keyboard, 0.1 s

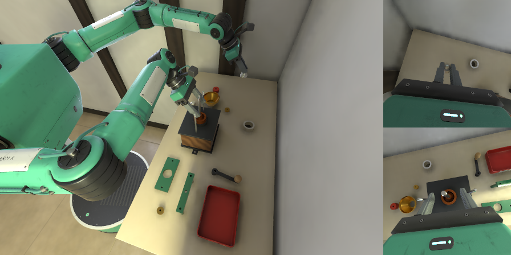R -2 482 458, 55 82 -18, -30 -1 -95, 66. L 203 471 668, 55 82 -14, -23 -1 -97, 15. Base. Camera 1474, -5 80 60, 100 6 0

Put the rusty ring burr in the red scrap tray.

R> f7 L> x15
